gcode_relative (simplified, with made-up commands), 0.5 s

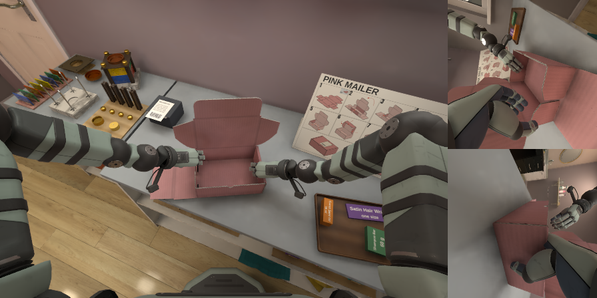R 511 -130 34, 59 13 -80, -10 99 8, 4, tips 15 32 103, 20 47 104, 4 48 103, -10 49 102. L 501 110 109, 51 4 -86, -8 100 -1, 30, tips 13 -18 104, 18 -61 105, 4 -60 105, -10 -61 102. Base. Head 0 54. Camera 123 -1 711, 58 0 -81, 0 -100 0

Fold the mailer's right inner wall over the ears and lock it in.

T1 G91 G1 X0.0 Y0.3 Z0.1 A0.0 B0.0 C0.0 S0.3
T2 G91 G1 X-14.0 Y63.8 Z3.2 A-6.1 B15.3 C-1.8 S30.2
